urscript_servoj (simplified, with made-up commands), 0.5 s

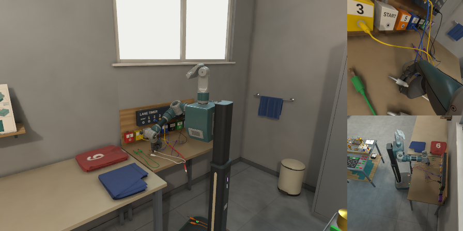R joints 85 7 -120 89 -113 95 -9, 512 -19 816, 18 0 -98, 18 -98 3, 15, tips 15 31 125, 24 59 126, 6 61 125, -10 40 66, -21 39 59. Torso joints 709. Base. Camera -601 1145 1556, 59 -76 -26, -79 -61 0
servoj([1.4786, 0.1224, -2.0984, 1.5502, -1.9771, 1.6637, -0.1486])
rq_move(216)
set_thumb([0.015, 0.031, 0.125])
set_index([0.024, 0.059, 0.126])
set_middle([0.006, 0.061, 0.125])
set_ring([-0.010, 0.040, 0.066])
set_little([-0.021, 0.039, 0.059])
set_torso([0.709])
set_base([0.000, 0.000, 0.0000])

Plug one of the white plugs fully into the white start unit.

servoj([1.4678, 0.1113, -2.1019, 1.5259, -1.9711, 1.6691, -0.1469])
rq_move(255)
set_thumb([0.016, 0.043, 0.122])
set_index([0.023, 0.051, 0.124])
set_middle([0.006, 0.056, 0.124])
set_ring([-0.010, 0.040, 0.065])
set_base([0.000, 0.000, -0.0003])
